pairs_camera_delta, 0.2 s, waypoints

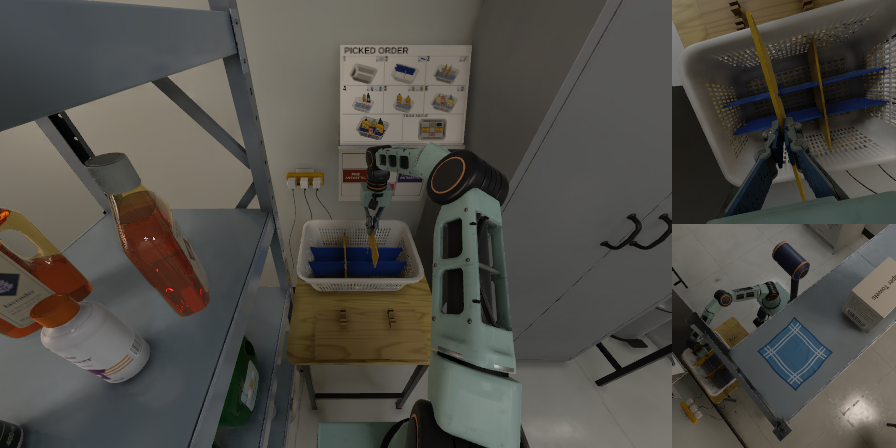R 132 20 883, 1 77 64, -100 3 -2, 4. Base. Head 0 40. Camera 1536, 0 -76 -65

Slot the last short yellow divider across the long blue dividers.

position x=+0 y=+18 z=+22 rotation rx=+0.5 ry=+1.3 rz=+1.1 grip=-4
